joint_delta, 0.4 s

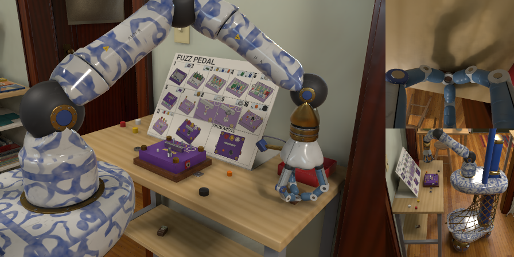R joints 11 52 -46 94 45 54 -56, 436 -337 8, 0 0 -100, 95 -31 0, 16, tips 0 -18 132, 12 7 132, -14 8 133. Torso joints 531. Base. Camera -272 -591 432, 74 58 -34, 62 -78 0

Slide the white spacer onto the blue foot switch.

R497491494499492509505485t500503498i496498497m505498497 B500500500
